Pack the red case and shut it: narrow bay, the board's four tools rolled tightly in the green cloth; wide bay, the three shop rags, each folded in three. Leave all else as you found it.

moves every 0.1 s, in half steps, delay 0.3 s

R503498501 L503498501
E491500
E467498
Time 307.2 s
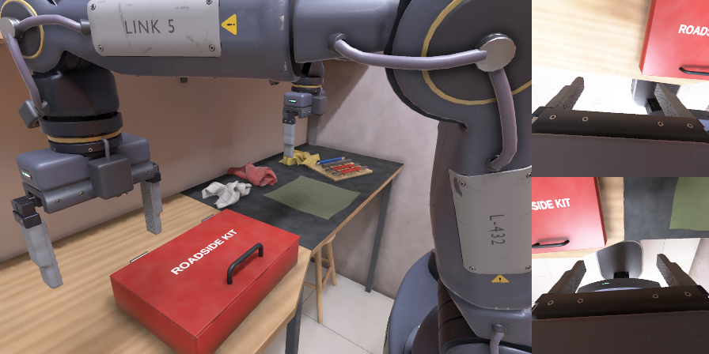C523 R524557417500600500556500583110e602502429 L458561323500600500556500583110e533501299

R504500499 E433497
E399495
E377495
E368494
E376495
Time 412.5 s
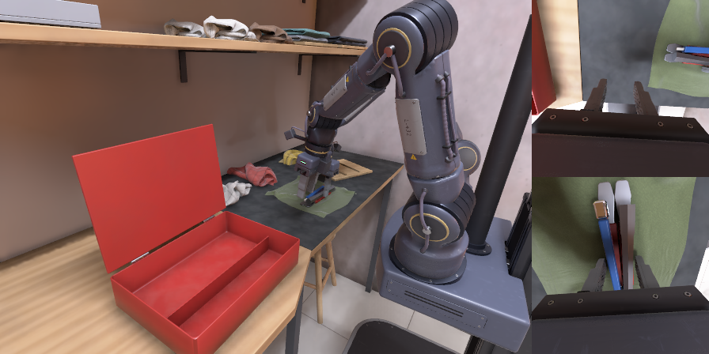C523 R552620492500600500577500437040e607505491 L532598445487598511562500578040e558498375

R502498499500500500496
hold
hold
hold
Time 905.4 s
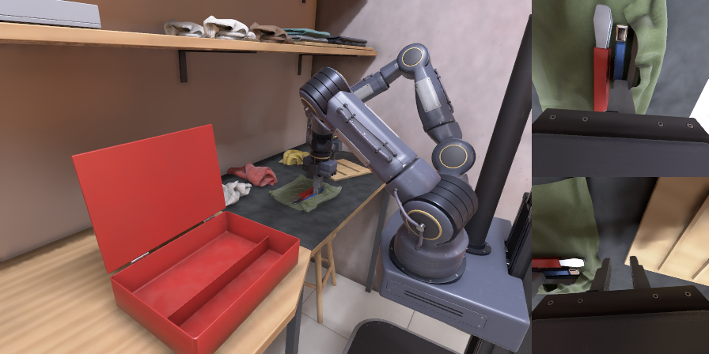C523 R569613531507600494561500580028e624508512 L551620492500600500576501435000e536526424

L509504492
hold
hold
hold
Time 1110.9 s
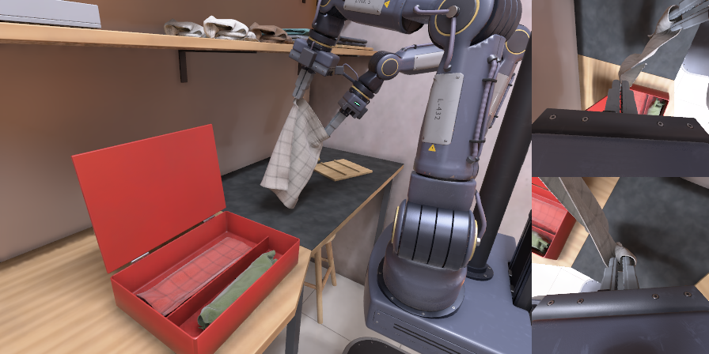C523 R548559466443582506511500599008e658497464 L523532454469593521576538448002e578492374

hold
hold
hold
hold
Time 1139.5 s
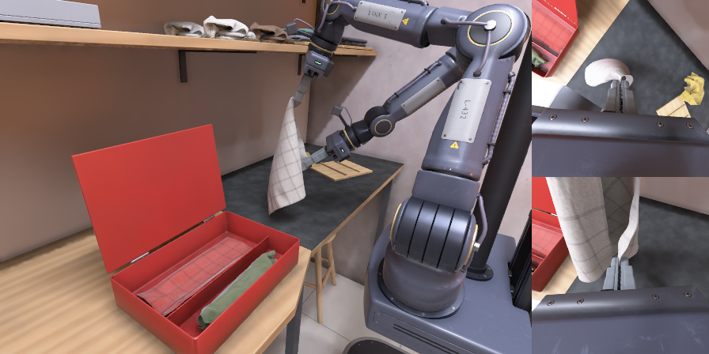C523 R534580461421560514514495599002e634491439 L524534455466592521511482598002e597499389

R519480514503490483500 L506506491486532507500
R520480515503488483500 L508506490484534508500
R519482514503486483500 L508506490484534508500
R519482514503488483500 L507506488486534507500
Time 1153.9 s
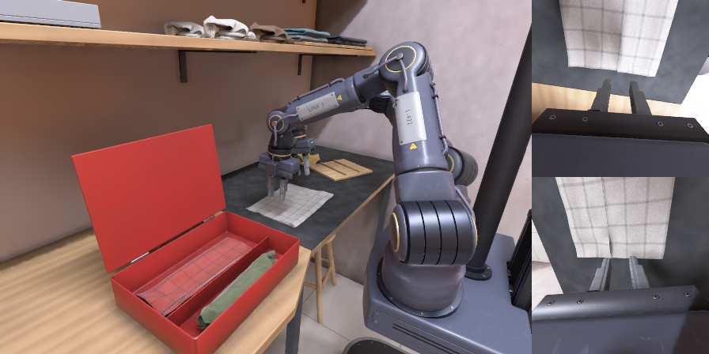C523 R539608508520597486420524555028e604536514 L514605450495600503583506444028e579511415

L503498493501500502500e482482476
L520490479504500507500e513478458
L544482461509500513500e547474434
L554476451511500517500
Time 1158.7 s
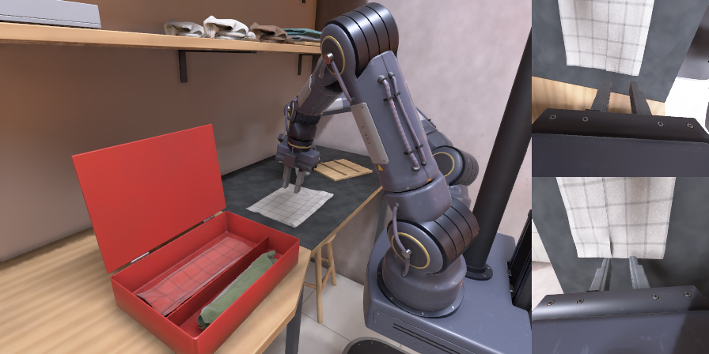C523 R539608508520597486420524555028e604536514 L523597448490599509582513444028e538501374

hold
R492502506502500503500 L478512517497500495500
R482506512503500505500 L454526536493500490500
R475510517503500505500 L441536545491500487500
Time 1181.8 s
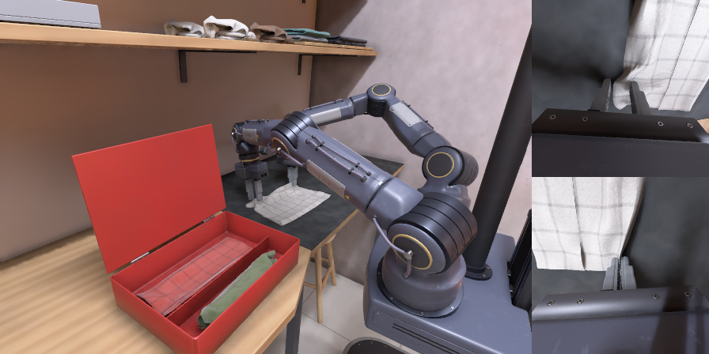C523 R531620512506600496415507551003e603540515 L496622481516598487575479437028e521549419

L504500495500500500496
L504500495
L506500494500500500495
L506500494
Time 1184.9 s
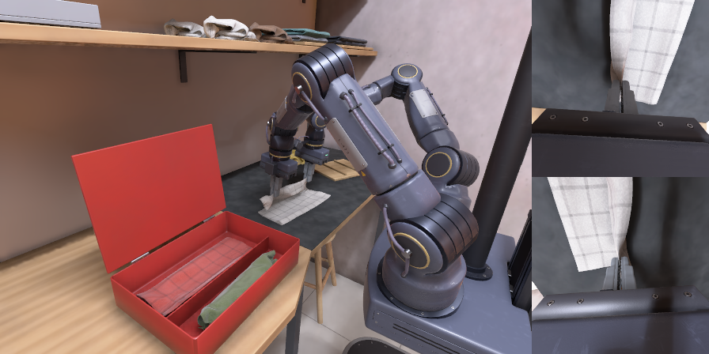C523 R543611501492599508425489565003e618524509 L512611466490599508574513434002e529514395

R518512483521500524500 L521514481521500524500
R514516486521500524500 L519520482521500524500
R513522487520500523500 L518524483520500523500e582482536
R511522488517500522506 L515526487518500519507e594492550
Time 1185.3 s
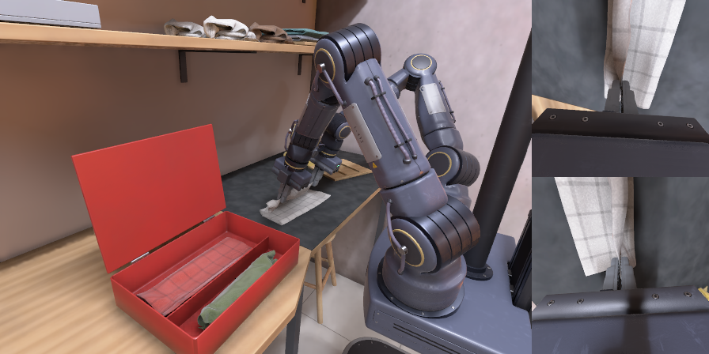C523 R548613497475594522429466562003e625516504 L517613462474594522571534438002e538506390

R503512493 Le566498537
R498500501503500505514 L500502500505500504515
R492494506 L492494503
R493494504503500501512 L493494504500500500508
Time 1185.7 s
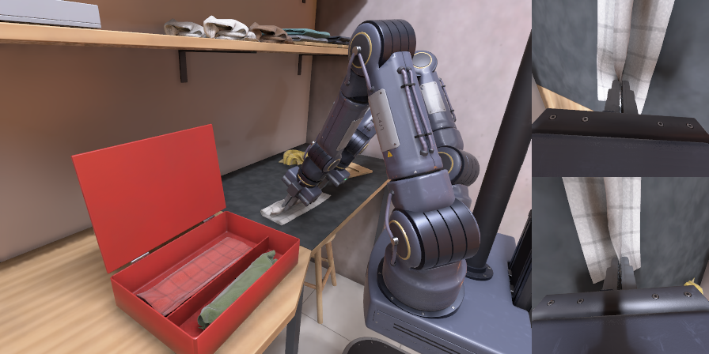C523 R550618495461586534436448556003e623514501 L521618459461585534564552443002e554502397

R493494504 L492492503
R495490503500500500503 L495490503500500500503
R501482497 L501482497500500500500
R509474492499500498503 L509474492499500498503
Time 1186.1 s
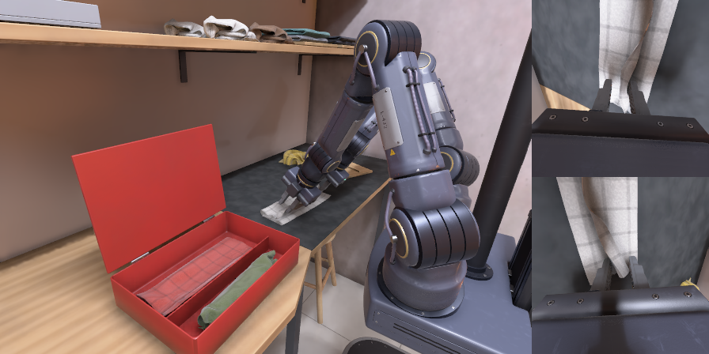C523 R549617496460585535436447556026e623514502 L519617460461585535564553444026e557502399

R511470488498500497500 L511470488498500497500
R511468488498500497503 L511470488498500497504
R509472492496500493500 L509474492495498496500
R508478494492500491504 L506478494492498491504
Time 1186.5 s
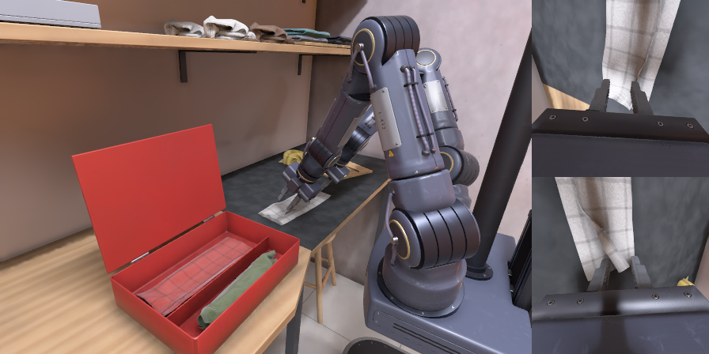C523 R549613495461585535436448556032e625512500 L520613460461585535564552443032e555501394

R502486499486500486500 L501486497487500485500
R496492501481500479505 L497492499481500479504
R495494503479500476500 L497496502479500476500
R497496502479500476500 L498496504479500476500
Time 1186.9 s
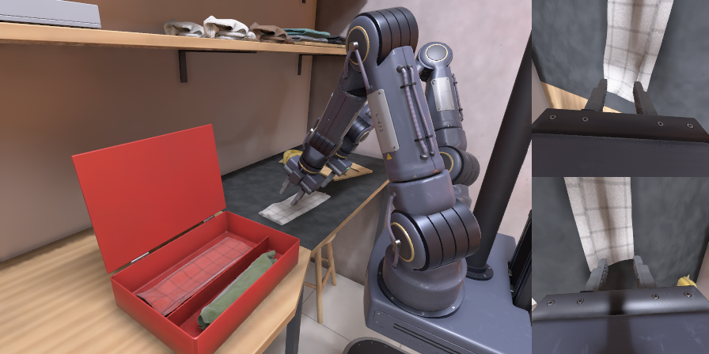C523 R551608494465589530433454559039e629508495 L521608458465589530567546442040e550499387

R499496498487500485500 L498496501487502485500
R501498497
hold
hold
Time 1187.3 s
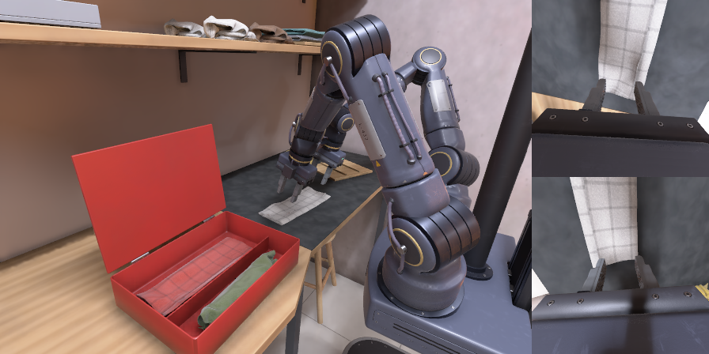C523 R550607495481597517427475564044e628511499 L520607459481597517573526436044e540503386

R511514495498500497500 L498514487498500497500
R520530491493500493500 L495530475494500492503
R524540489492502491500 L492538467492500491500
R524538489492502491500 L494536466493500493504
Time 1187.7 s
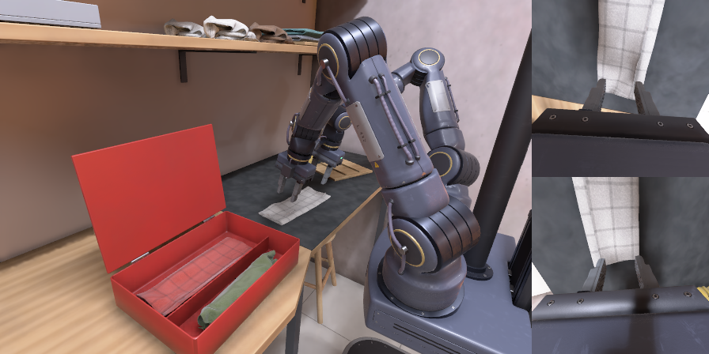C523 R550607495482597516427476564044e627512500 L520607459482597516573524436044e538504386

R524536489493500493500 L494536466493500493500
R520534491494500492500e492522520 L494534470493500493500
R513526494497500495500 L497526481
R505518497 L499520491499502498500
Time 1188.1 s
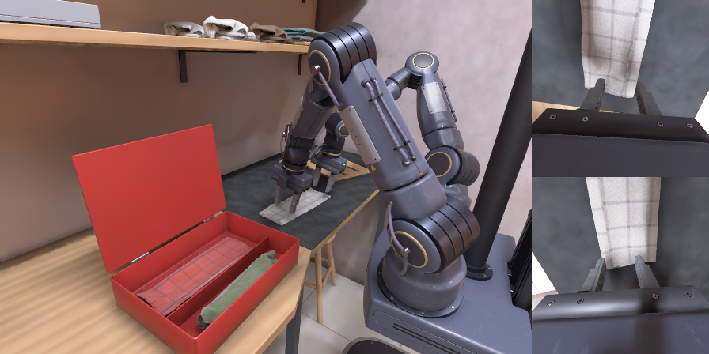C523 R555616493488599510426484566044e625514502 L519615452488599511574516435048e534506387

R502514499 L499516496
R501514497500500500496 L501514497500500500495
R500508500 L500508500
R497502502500500500491 L498502504500500500489
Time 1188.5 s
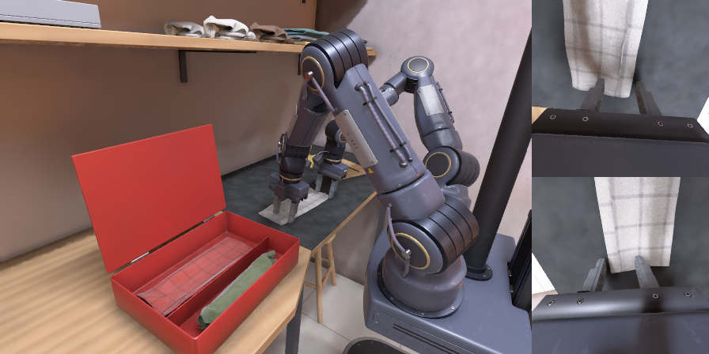C523 R557621492491599508426488566044e624518505 L518621449491599508574513434048e532509387

R495500503 L495500503
R495500503500500500493 L495500503500500500493
R495498503 L497500502
R497498502500500500495 L497500502500500500494
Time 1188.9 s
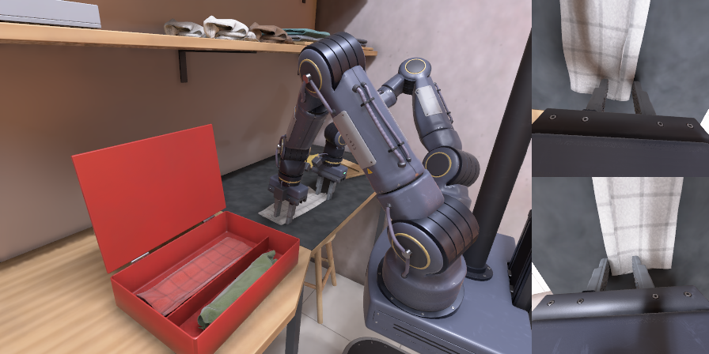C523 R556623492491599508426488566035e623519506 L518623450491599508574512434037e531510389

R497500502 L495500503
R495500503501500502495 L495500503500500500494
R495500503 L495500503
R495500503502500499494 L493500504502500499494
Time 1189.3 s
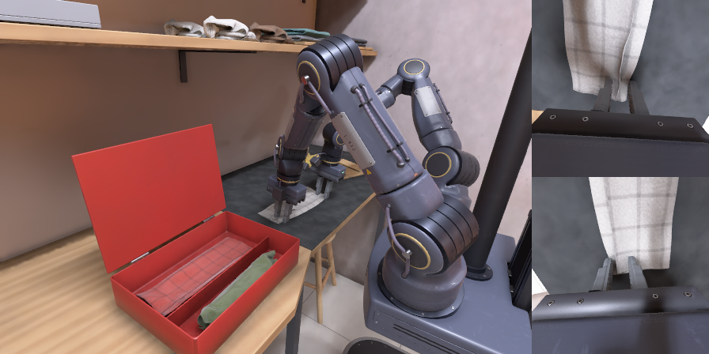C523 R555623493491599508426488566023e622520507 L517623451491599508574512434024e530511390

R495500503 L493500504
R495500503500500500497 L493502504501500502497
R495500503 L495500503
R495502503501500502497 L497500502500500500497
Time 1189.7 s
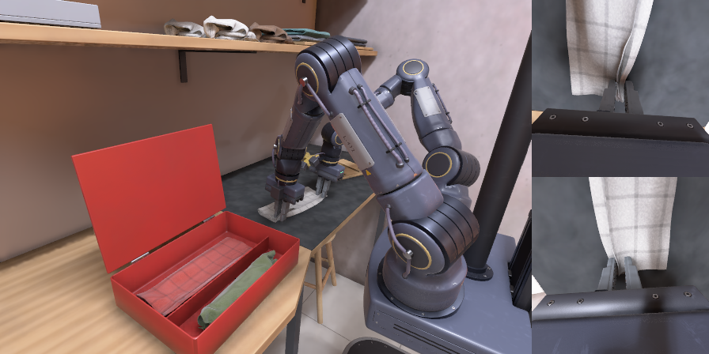C523 R554623494492599508426488566013e622520507 L515623452492599508574512434013e529511390

R495502503 L497502502
R497502502500500500495 L497502502
R497502502 L495502503
R495502503
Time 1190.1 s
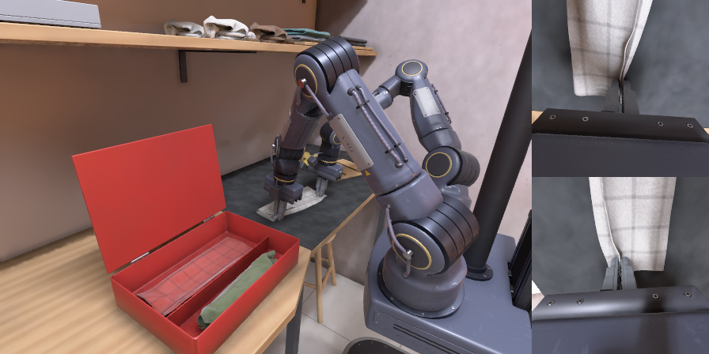C523 R553623495491599508426488566003e621521507 L515623453491599508574512434004e529512390

R497502502501500502500
L497502499
R498502501
hold
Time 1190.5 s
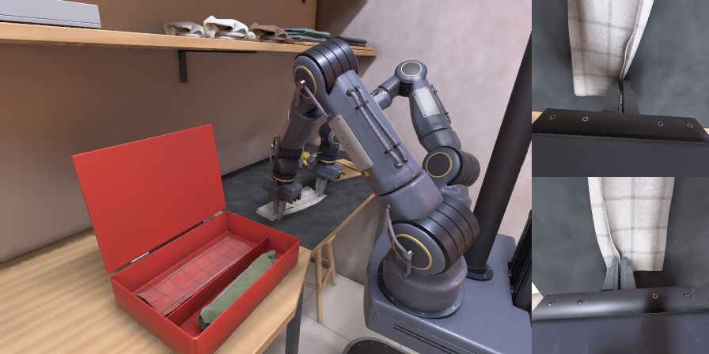C523 R553623495492599508426489566002e621521508 L514623453491599508574512434004e528512391

hold
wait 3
R502496496507500507500
R506492494513500515510
R507490493513500515507
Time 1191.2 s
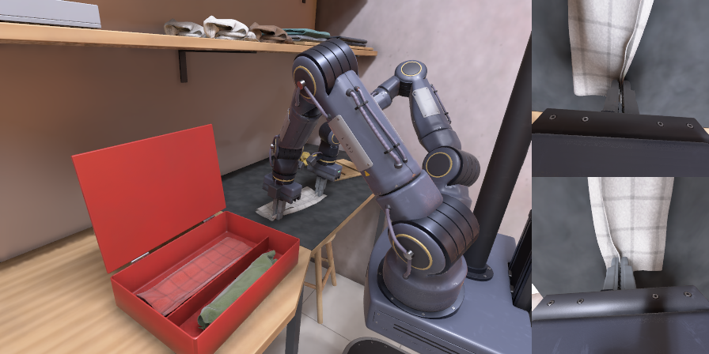C523 R553623495491599508426488566002e621521508 L514623453492599508574512434004e528513391

R507488493509500510514
R506488494507500507500
R506490494503500505523
R504488495
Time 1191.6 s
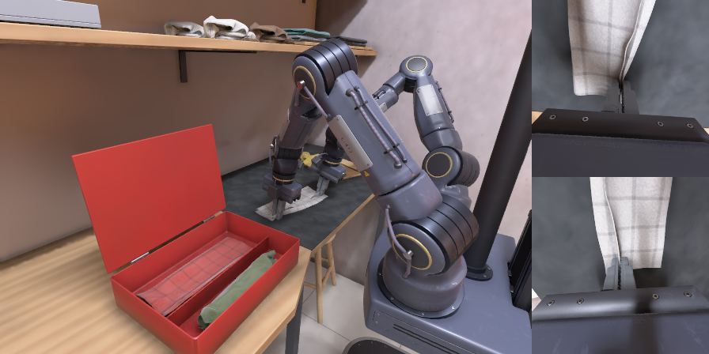C523 R554621495483597515427478565002e623517505 L514623453492599508574512434004e528513391

R504488495498500497509
R504488495496500493500
R504486495494500492508
R504486495494500494500
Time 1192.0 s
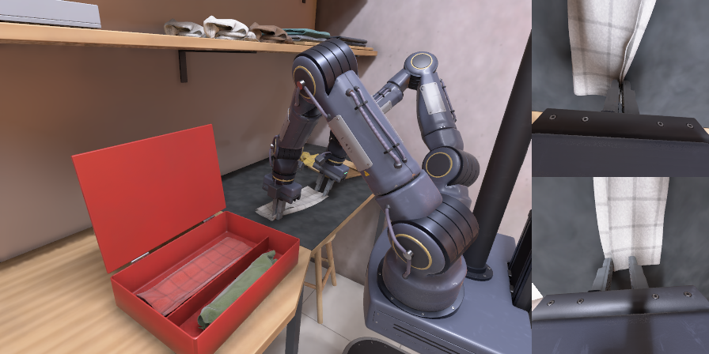C523 R554619494481597517428474564032e625515502 L514623453491599508574512434004e528512391

R507488496494500494500
R505492497497500495500
hold
hold
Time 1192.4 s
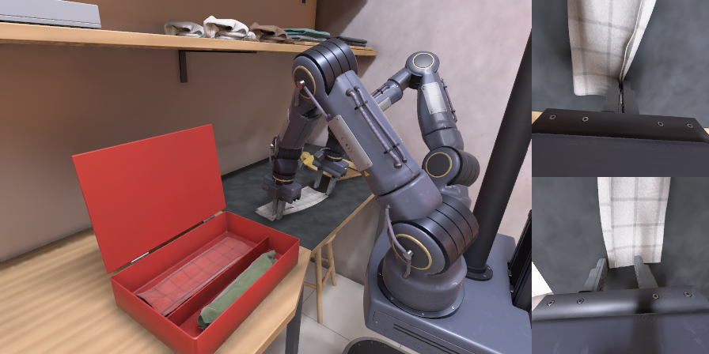C523 R555617493485598513427481566042e625514502 L514623453491599508574512434004e528512391

hold
R499514496495496496500
R500528493493494493500
R499528496494496494500
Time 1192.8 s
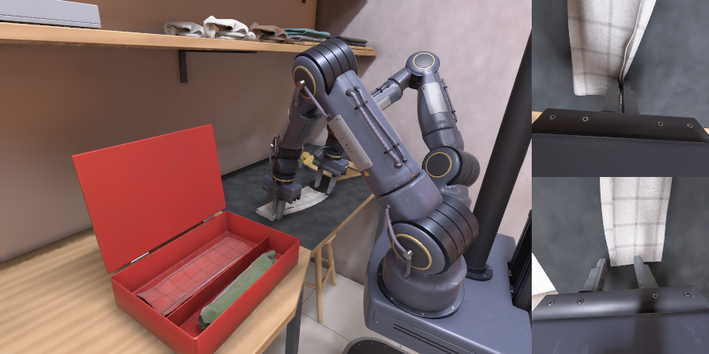C523 R556616493487598512427483566042e626514502 L514623453491599508574512434004e528512391

R501518497
R501512497
R501510497502500499494e492512510
R497506499
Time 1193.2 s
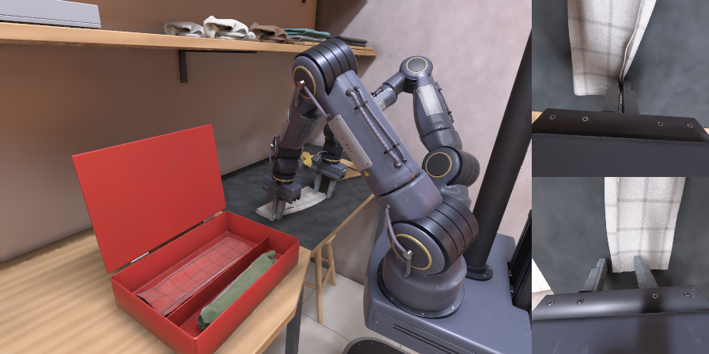C523 R555621492490599508424488564042e623518505 L514623453491599508574512434004e528512391

R497502502502500503489
R497500502
R496500505503502505489
R495498503
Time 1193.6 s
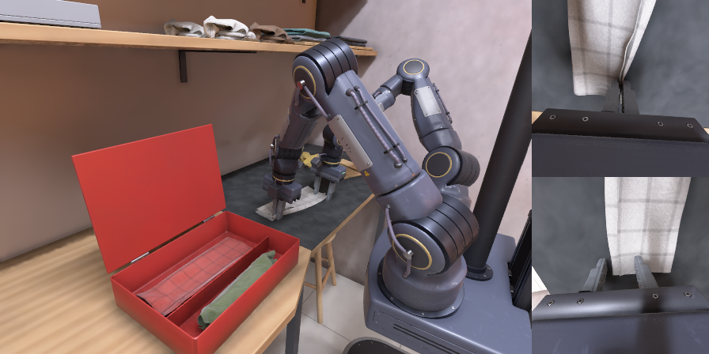C523 R555623492491599508424488564042e622520507 L514623453491599508574512434004e528512391

R495498503505500504494
R497500502506500506500
R498498501504500507496
R497498502504500507500
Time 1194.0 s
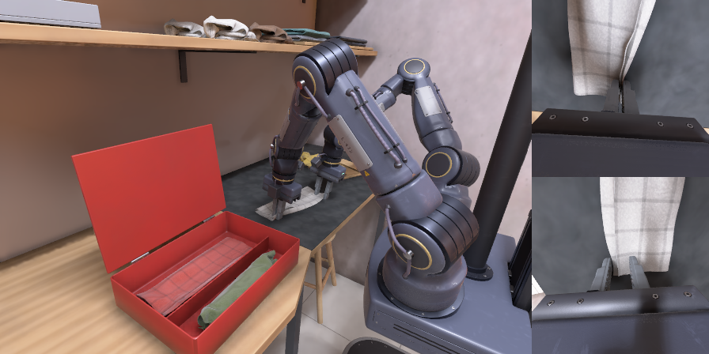C523 R554623493489599509425485564027e622519506 L514623453491599508574512434004e528512391

R495498503507500507495
R496498501507500507500
R497500502506500508497
R497500502
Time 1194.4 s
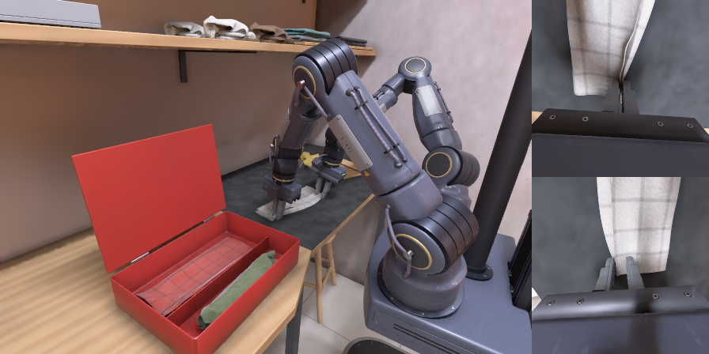C523 R554623494485598513425480564017e622518505 L514623453491599508574512434004e528512391

R495500503504500502497
R497500502504500502500
R498502501
R499504503501500502500
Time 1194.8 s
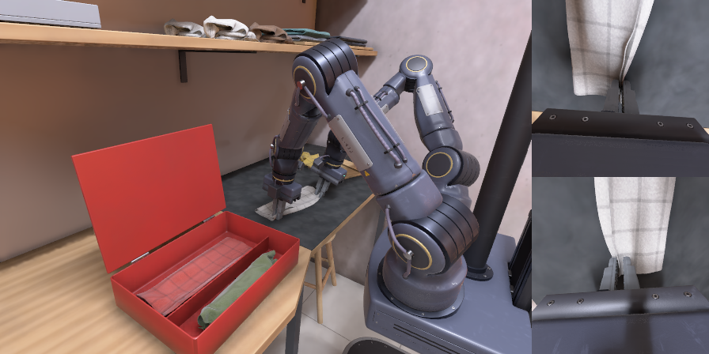C523 R553623494480597517427474563004e622517504 L514623453491599508574512434004e528512391

R498504504501500502500
R499504503501500502495
hold
hold
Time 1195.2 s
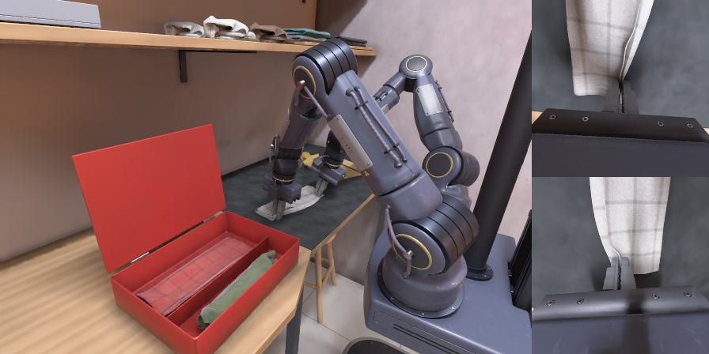C523 R552622495478596518427472562002e622517504 L514623453491599508574512434004e528512391

R500504500502500499500
hold
hold
R503498498
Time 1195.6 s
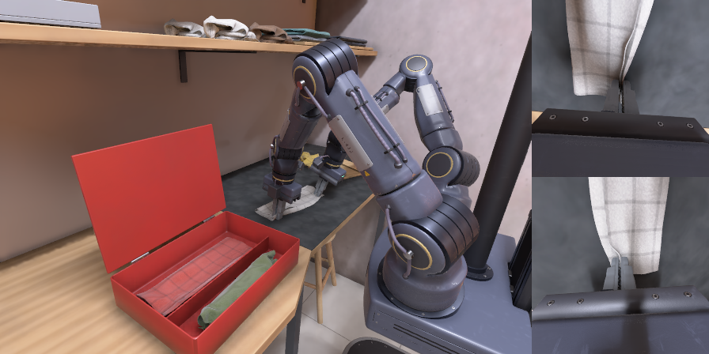C523 R551622495477596518427471562002e622517504 L514623453491599508574512434004e528512391

R505492497500500500510
R507490493500500500507
R507488493501500502514
R507488493
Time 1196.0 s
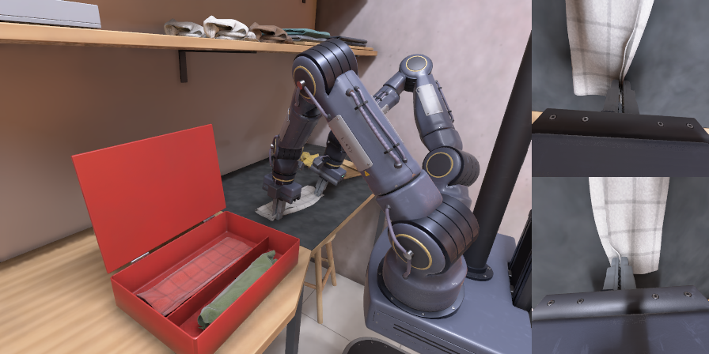C523 R552622495478596519427471562002e622517504 L514623453491599508574512434004e528513391

R506488491501500502523
R504486488
R502482484499500498508 L502498499
R500480486499502498500 L504484499501500502500
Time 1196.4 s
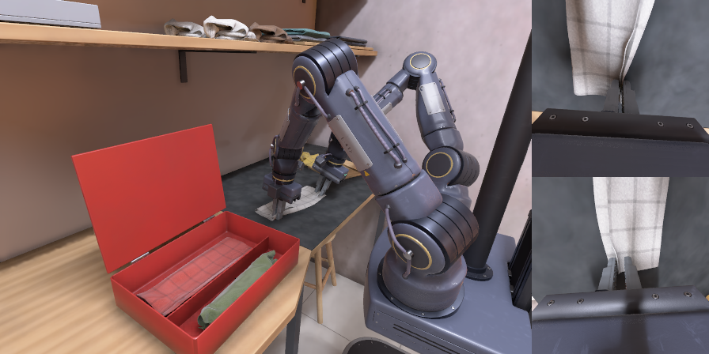C523 R553620494477595520427470562019e624515502 L514623453491599508574512434004e528512391

R500478486499502498508 L507470500
R502478484498502497500 L509462499502500503495
R499480484 L509460499504502502500
R494484484499502498500 L512464499507502496500
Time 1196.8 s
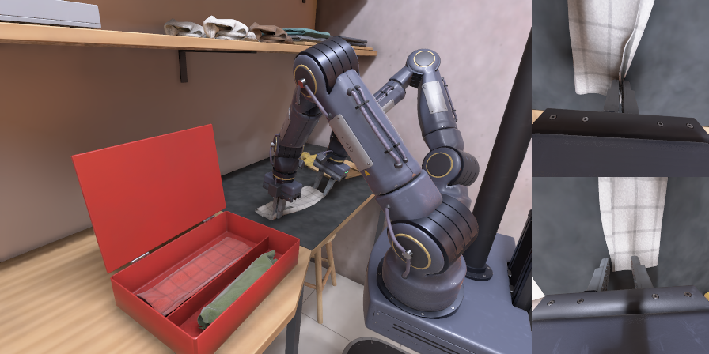C523 R553617491478596519428471562040e625513500 L514621454491599508574512434004e529512390

R492488484 L510466501509500492500
R490490482500502500500 L509468499510500491500
R492490484500502500503 L509468499512500489500
R490490482 L510470501514500488500
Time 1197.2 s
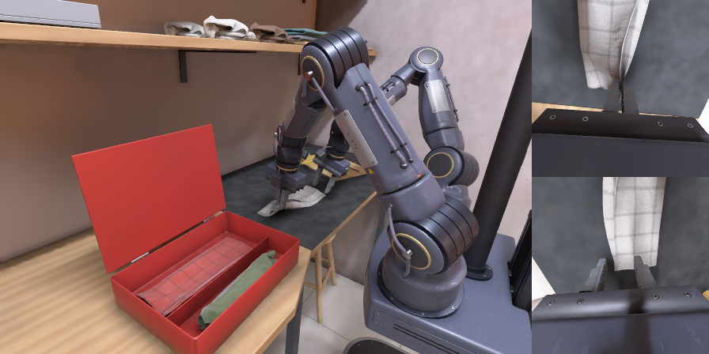C523 R552613488479596518428472564041e625511498 L516613454492599512573514434003e531508386

R492492484 L510472501512500489500
L506482498
R499498496
L503498501502500499500
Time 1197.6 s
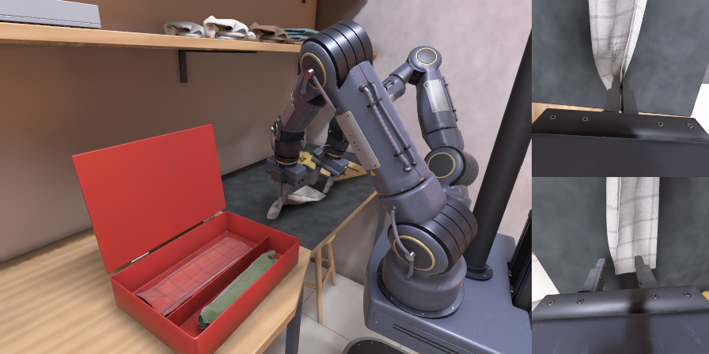C523 R550611485480596518429472564044e623511498 L518607454499598520575514435003e530507378

hold
hold
hold
hold
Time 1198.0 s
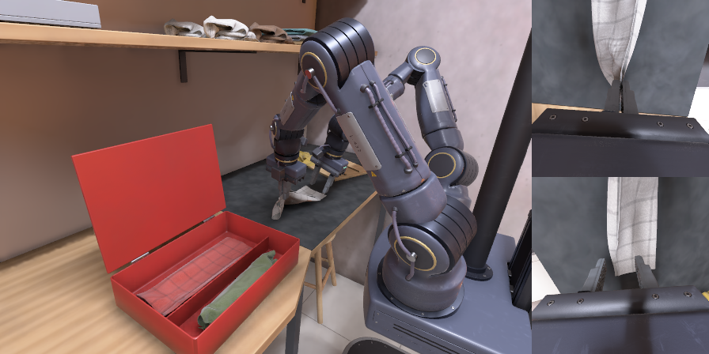C523 R550611484480596518429473564044e622511498 L518606454501597522575514435003e530506376

R494514494499502498500 L502494499502500499500
R485528488498504497500 L503490501503500498500
R481534486498502497500 L502488503505500497500
R485530488498502497500e463526520 L504488502504500495500
R493524493 L507488503504500495500
R498518497 L507488503505500497500
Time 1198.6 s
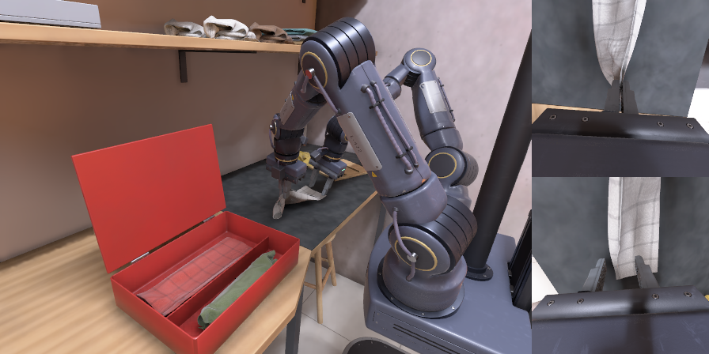C523 R548614483481597518429474566044e619513499 L519605454502597523575514435003e530506375

R502516499
R502514499500500500494 L502496499502500499500
R500510500
R497504502498500501488
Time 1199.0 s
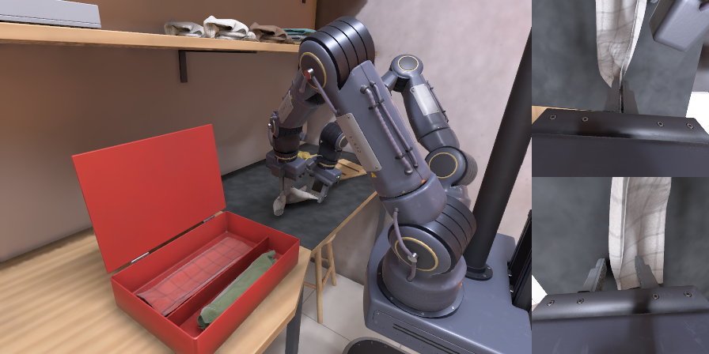C523 R546619482483597517429476566044e613517502 L519602455505596526575514436003e529506373

R495500503
R496500505500500500493
R496500505
R495500503501500502494
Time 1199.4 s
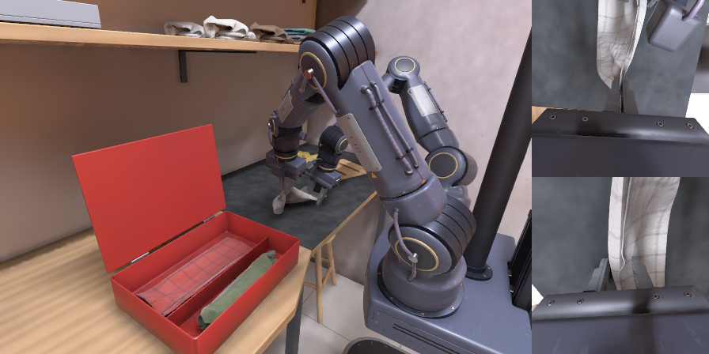C523 R546622482483597517429476567034e611518503 L519602455506596527575513436003e529506373

R495500503
R495502503500500500493
R496502505
R496502505500500500497
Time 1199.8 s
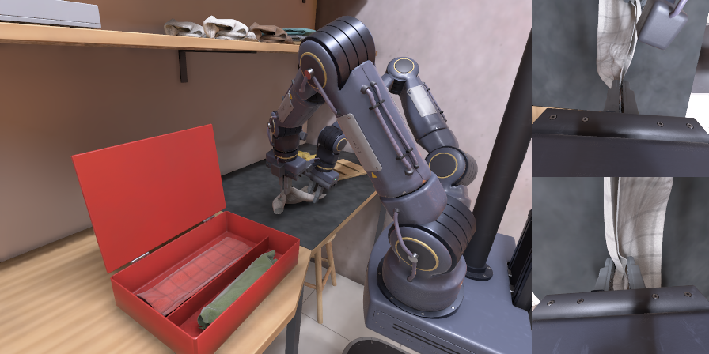C523 R545622484482597517429476567019e611519503 L519602455506596527575513436003e529506373

R496502505
R497502502500500500497
R497502502
R496504505
